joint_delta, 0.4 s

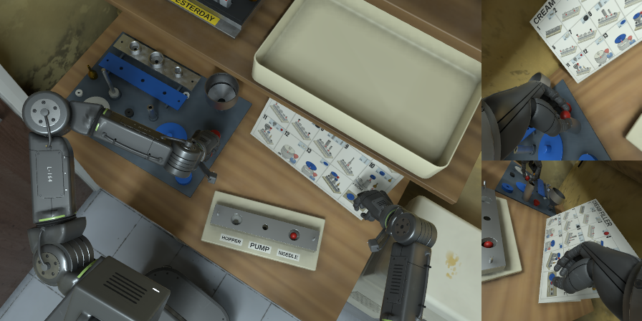R joints 107 51 -104 74 125 -63 -43, 601 -260 172, 0 0 -100, 51 86 0, 8, tips 12 29 104, 20 50 105, 5 50 105, -8 34 56, -18 32 50. L joints 121 45 -117 125 66 -72 92, 493 150 139, 0 1 -100, -99 -14 0, 12, tips 13 -26 104, 20 -50 105, 5 -51 105, -8 -35 47, -18 -35 43. Torso joints 719. Base. Camera 182 -125 1251, 29 17 -94, 60 -79 5

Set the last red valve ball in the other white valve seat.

R500501500501500501500499t500500500i500500500m501499500r500501500l500500501 L536275468532530504743488t500490497i499505499m500506498r500501500l500501501 B500500500
